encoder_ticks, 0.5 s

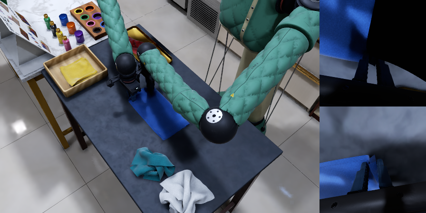R joints 82 36 -109 110 -103 67 70, 671 -73 13, -1 7 -100, 11 -99 -7, 18. L joints 75 20 -103 112 70 -84 102, 563 -86 13, -1 8 -100, 11 -99 -8, 16. Torso joints 726. Base. Camera 992 712 1104, -30 -50 -81, -86 51 0
2984,2460,812,3294,873,2807,2846,18,2901,2270,878,3322,2848,1098,3214,16,726,0,0,2048

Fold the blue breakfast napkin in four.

2975,2465,822,3293,880,2785,2831,6,2906,2265,871,3319,2858,1075,3216,6,725,0,0,2048
